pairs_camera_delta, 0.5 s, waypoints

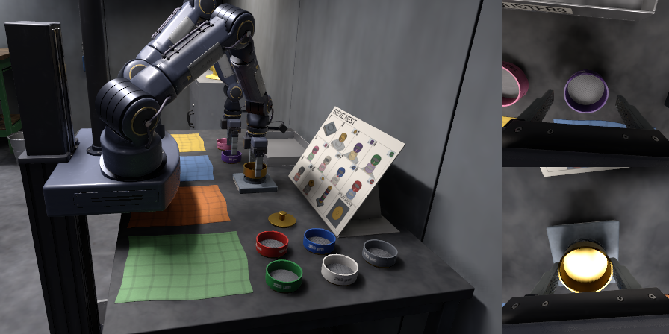R 15 6 1314, -5 93 37, 23 37 -90, 78. L -76 -79 1526, -5 93 37, 22 37 -90, 102. Base. Camera 552, 5 -93 -37

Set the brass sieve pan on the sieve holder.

R: position x=+0 y=+6 z=+3 rotation rx=-0.4 ry=+0.3 rz=+0.4 grip=-23 | L: position x=+0 y=+0 z=+0 rotation rx=+0.1 ry=+0.0 rz=+0.0 | base forward=+0 left=+0 turn_left=+0.0
